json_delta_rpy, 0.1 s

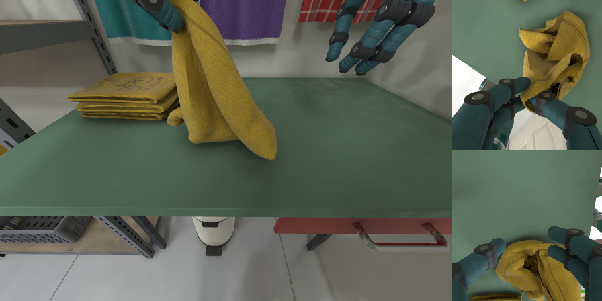R 441 -168 1004, 0 13 -99, -100 7 1, 46, tips 0 -32 145, 12 31 147, -12 31 147. L 381 50 1051, 9 1 -100, 56 -82 4, 0, tips 0 8 146, 12 -4 148, -12 -3 147. Base. Head 0 42. Camera 192 0 1047, 74 0 -67, 0 -100 0

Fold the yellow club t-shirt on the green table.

{"left": {"position": {"x": 4.7, "y": -0.2, "z": 12.6}, "rotation": {"roll": 0.2, "pitch": -1.4, "yaw": -1.3}}}
